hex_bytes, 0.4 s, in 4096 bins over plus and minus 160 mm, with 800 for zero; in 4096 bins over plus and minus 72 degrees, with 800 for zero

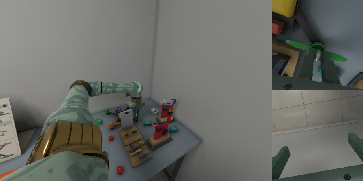R 440 366 -275, 0 100 0, -50 0 86, 110. L 1 439 502, 0 100 0, 85 0 53, 14. Base. Head 60 26. Camera 502, 0 44 90, 100 0 0

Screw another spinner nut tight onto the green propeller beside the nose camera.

8008008008008008000008008008008027FDCDEFFF800800800800800
